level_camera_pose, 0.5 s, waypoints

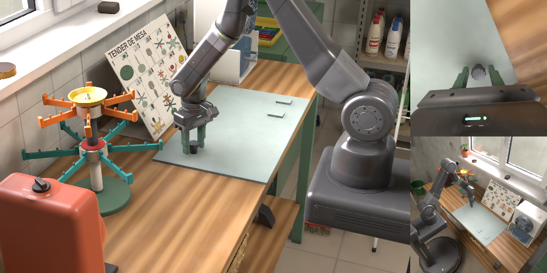R -29 829 1429, 0 100 0, -73 0 -68, 46. Base. Camera 859, 0 49 87, 100 -1 0
R493707607500600500427500432046 B500500500

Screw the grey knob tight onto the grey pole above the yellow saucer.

R493706607500600500427500431000
